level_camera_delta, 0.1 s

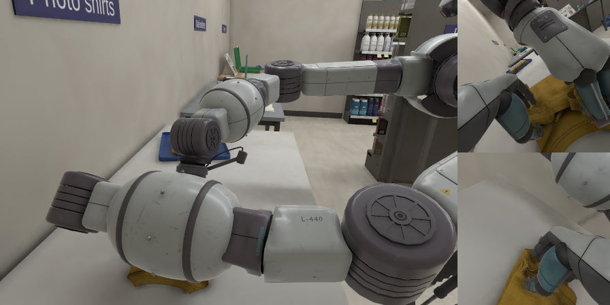R -55 443 549, 4 97 23, -18 23 -96, 53, tips 21 20 153, 29 93 154, 6 94 154. L -173 444 581, 4 98 21, -18 22 -96, 54, tips 22 -20 153, 30 -95 155, 6 -94 155. Base. Camera 494, 1 36 93, 100 -3 0

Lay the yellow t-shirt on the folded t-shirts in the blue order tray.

R498502491487499502499t500501500i500501500m500500500 L499500490488500502499t500499500i500500500m500499500 B500500500
